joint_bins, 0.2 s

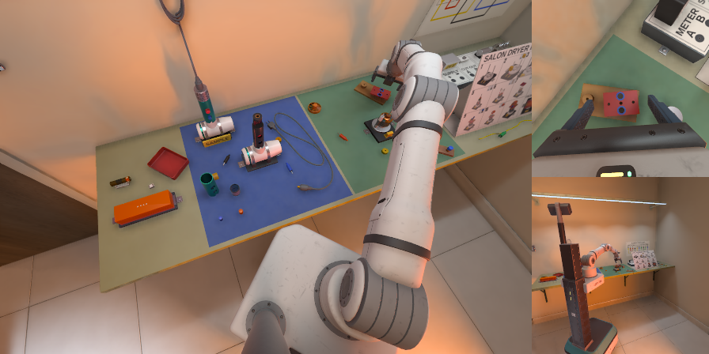R joints -8 72 41 -7 38 14, 907 96 75, 48 -1 -88, -3 -100 0, 98. Torso joints 528. Base. Head 28 63. Camera -19 179 739, 40 21 -89, 47 -88 0

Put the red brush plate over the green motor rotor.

128 129 126 128 129 128 226 128 128 128 128 128 128
